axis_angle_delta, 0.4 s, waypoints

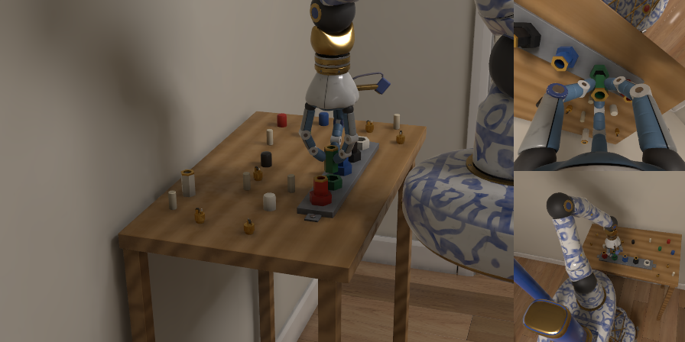R 375 -39 76, 0 0 -100, -1 100 0, 16, tips 0 -15 146, 14 8 146, -15 8 146. Base. Camera -12 1306 625, 34 -86 -38, -93 -35 -3

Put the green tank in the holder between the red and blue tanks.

position: 0.0 0.0 -0.4; rotation: -0.73 -0.60 -0.32 0.3; gripper: 0.1; thumb: 0.0 1.1 -0.5; index: -1.4 -1.1 -0.8; middle: 1.4 -0.7 -0.7
base: 0.0 0.0 0.0
